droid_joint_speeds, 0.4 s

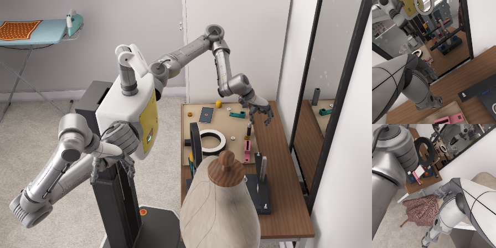R joints 125 147 -66 125 -47 113 158, 129 -427 571, -3 -23 -97, 76 63 -17, 104, tips 9 -10 133, 25 112 135, 7 113 135, -11 113 131. L joints 76 77 -85 135 46 -70 100, 583 246 300, 0 -9 -100, -98 -19 1, 44, tips 14 -21 134, 26 -81 135, 7 -81 135, -11 -44 71. Torso joints 795. Base. Camera 588 -1190 1515, -19 73 -65, 98 22 -4

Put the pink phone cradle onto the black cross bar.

[0.00, 0.00, 0.00, 0.00, 0.00, 0.00, 0.00, 0.00, 0.000, 0.000, 0.000, 0.000, 0.000, 0.000, 0.000, 0.000, 0.000, 0.000, 0.000, 0.000, -0.23, -0.07, 0.15, -0.05, -0.10, 0.02, -0.13, 0.58, 0.000, 0.000, 0.000, 0.000, 0.000, 0.000, 0.000, 0.000, 0.000, 0.000, 0.000, 0.000, 0.002, 0.000, 0.000, 0.000]
